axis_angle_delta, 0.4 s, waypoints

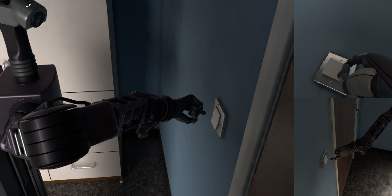R 531 -130 1271, 83 -30 -47, 34 94 0, 0, tips 28 66 80, 21 94 101, 4 34 54, -8 31 49, -18 31 46. Camera 334 -695 1748, 6 82 -56, 100 -8 0

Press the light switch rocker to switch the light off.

position: -4.4 -0.1 0.2; rotation: -0.11 0.02 -0.99 0.4; thumb: 0.0 0.1 0.0; index: 0.2 -0.1 0.1; middle: 0.0 0.0 0.0; ring: 0.0 0.0 0.0; little: 0.0 0.0 0.0
